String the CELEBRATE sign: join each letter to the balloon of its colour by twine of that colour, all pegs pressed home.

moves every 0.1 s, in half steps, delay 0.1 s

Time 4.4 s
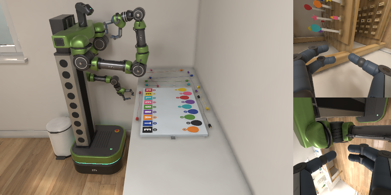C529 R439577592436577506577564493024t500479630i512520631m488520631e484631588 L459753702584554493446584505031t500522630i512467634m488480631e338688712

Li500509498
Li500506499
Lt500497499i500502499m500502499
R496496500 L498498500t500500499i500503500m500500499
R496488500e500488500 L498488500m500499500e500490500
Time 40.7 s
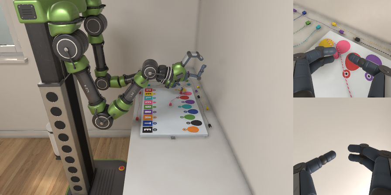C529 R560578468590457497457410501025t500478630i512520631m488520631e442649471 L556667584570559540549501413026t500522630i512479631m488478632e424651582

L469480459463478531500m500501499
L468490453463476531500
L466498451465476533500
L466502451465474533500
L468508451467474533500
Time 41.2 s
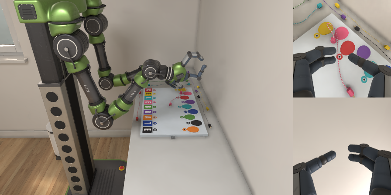C529 R560578468590457497457410501025t500478630i512520631m488520631e442649471 L550665575550581532562493422025t500522630i512479631m488479631e431651581

L468510451467474533500
L468512449467474533500
L470512451467474533500
L470514451467474533500
L470514451467474533500
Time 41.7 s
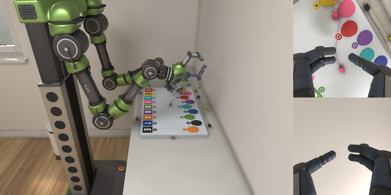C529 R560578468590457497457410501025t500478630i512520631m488520631e442649471 L543668565525595519576493436025t500522630i512479631m488479631e438650579

L470514453469474531500
L472514455471476530500
L475512462473478528500
L479510468478482524500
L484506477482484519500
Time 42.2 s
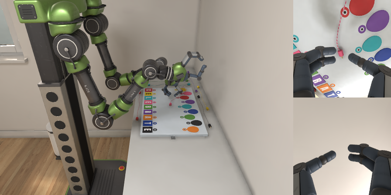C529 R560578468590457497457410501025t500478630i512520631m488520631e442649471 L538671556503600502587498450025t500522630i512479631m488479631e443649578

L489502485
hold
hold
hold
hold
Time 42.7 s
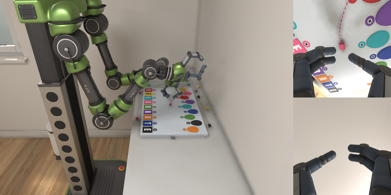C529 R560578468590457497457410501025t500478630i512520631m488520631e442649471 L536672553497600496590501455025t500522630i512479631m488479631e444649578

hold
hold
L498500502
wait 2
L498524504500496500500
L498548504500492502500
L498566504500490502500
L498566504
L498554502
L498540500
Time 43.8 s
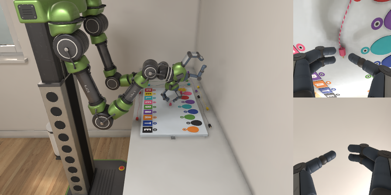C529 R560578468590457497457410501025t500478630i512520631m488520631e442649471 L536680554496600496591502459025t500522630i512479631m488479631e441650578

L498524500
L498516500
hold
hold
hold
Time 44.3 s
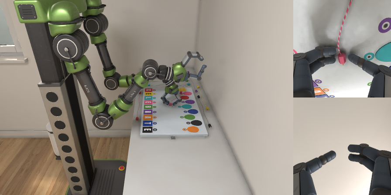C529 R560578467590457497457410501025t500478630i512520631m488520631e442649471 L536685554497600496592501460025t500521629i512479631m488479631e439650579

Lt500497501i500504500m500504500
Lt500496501i500505500m500505500
Li500505500m500505500
Lt500496501i500505500m500505500
Lt500496501i500505500m500505500
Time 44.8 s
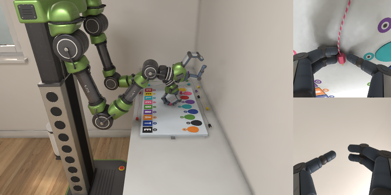C529 R560578467590457497457410501025t500478630i512520631m488520631e442649471 L536685554497600496592501460015t500517629i512485631m488485631e439650579

Lt500496501i500505500m500505500
Lt500498500i500505500m500502500
Lt500501500i500505500m500499500
Li500506499
Li500506499
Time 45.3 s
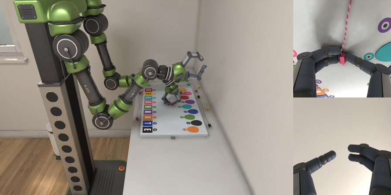C529 R560578467590457497457410501025t500478630i512520631m488520631e442649471 L536685554497600496592501460010t500516629i512490631m488486631e439650579

Li500506500
Li500505500
Li500506500
Li500506499
Lt500499500i500502499m500502499
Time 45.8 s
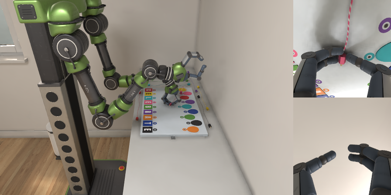C529 R560578468590457497457410501025t500478630i512520631m488520631e442649471 L536685554497600496592501460009t500516629i512495631m488485631e439650579

Lt500496498i500502497m500504498
Lt500496499i500502498
L498494500
L498486502500502500500t500497499
L498480502502504496500i500503498
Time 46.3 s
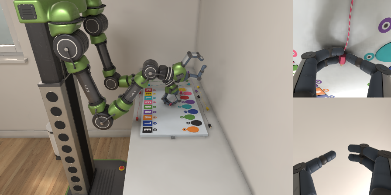C529 R560578467590457497457410501025t500478630i512520631m488520631e442649471 L536685554496600496591502460007t500516629i512495631m488487630e439650579

L500478504505510490500t500497498m500503499
L499474506508516483500t500497499i500503498
L499470508512522475500
L497464512515526469500t500497499
L497460514517530465500i500504498
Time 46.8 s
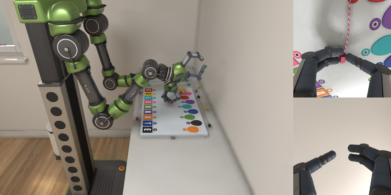C529 R560578468590457497457410501025t500478630i512520631m488520631e442649471 L536681555505600500587495452007t500515629i512495631m488488630e437650579

L494458518519530464500
L490458517519532464500
L484460519521532464500
L478462520521532462500
L472466522521530462500
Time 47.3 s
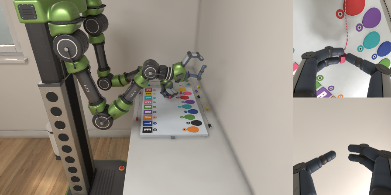C529 R560578468590457497457410501025t500478630i512520631m488520631e442649471 L536673558530595509572483433006t500515629i512496631m488488630e427651581

L466472523521530462500
L460476523523530462500
L454482522525530462500
L450486520525528462500
L446492517525528462500
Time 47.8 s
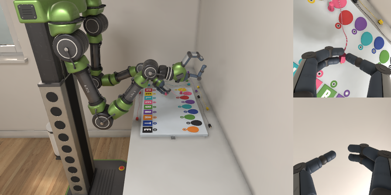C529 R560578468590457497457410501025t500478630i512520631m488520631e442649471 L529667563558580514550479416006t500515629i512496631m488488630e406650585

L444496515527528464500
L443500511527528464500
L443506507529526464500
L446512503529526462500
L450520500531524463500
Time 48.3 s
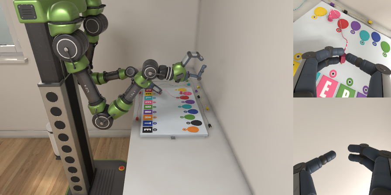C529 R560578468590457497457410501025t500478630i512520631m488520631e442649471 L519667565578561515529486405006t500515629i512496631m488488630e385643589

L456530496533524465500
L466536495533520469500
L476538496531518471500
L484536497526514476500
L488532499522510482500
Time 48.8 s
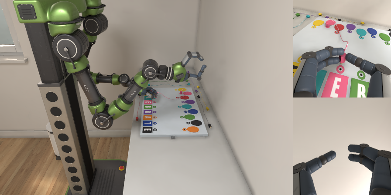C529 R560578468590457497457410501025t500478630i512520631m488520631e443649471 L513673564591540514514502401006t500515629i512496630m488488630e376638592

hold
L496510500
L498502500504500496500
L498500500502500498500
hold
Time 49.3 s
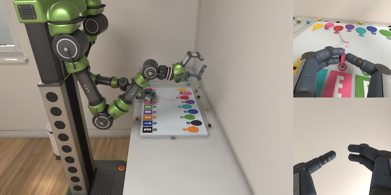C529 R560578468590457497457410501025t500478630i512520631m488520631e443649471 L512676564593534514512508401006t500515629i512496630m488488630e376638593

hold
L494504499490496497500
L488510499480494496500
L490516501480494496500
L496516502
L502514502
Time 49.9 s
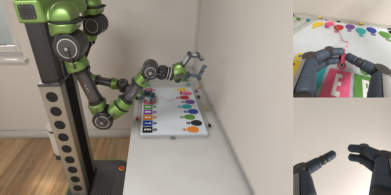C529 R560578468590457497457410501025t500478630i512520631m488520631e443649471 L511677564593534513515500401006t500515629i512496630m488488630e375638593

L504512500
hold
L500506500
L494506499i500503499
L490506499
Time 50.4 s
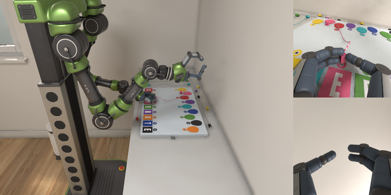C529 R560578468590457497457410501025t500478630i512520631m488520631e443649471 L512679564593534513515498401006t500515629i512496631m488488630e376638593

L486508499
L486510499i500503498
L486512499t500497499m500503499
L488514499
hold
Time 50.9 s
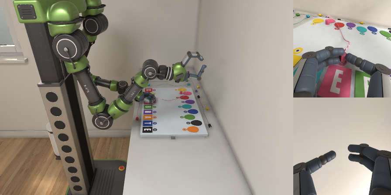C529 R560578468590457497457410501025t500478630i512520631m488520631e442649471 L510680564593533514515498401005t500515629i512496630m488488630e375637594

L494510497
L494510497500500502500
hold
L496510500
hold
